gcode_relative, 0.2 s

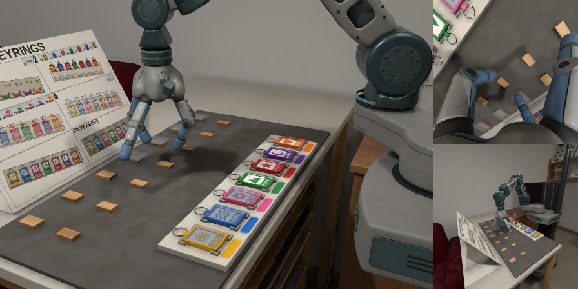R 585 38 925, -1 0 -100, 100 0 -1, 56, tips 0 -38 158, 124 0 138, 0 38 158, -124 0 138. Camera 106 743 1276, 41 -82 -39, -89 -45 0

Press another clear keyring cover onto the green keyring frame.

G91 G1 X45.0 Y-10.5 Z-1.8 A0.0 B0.0 C0.0 S56.8
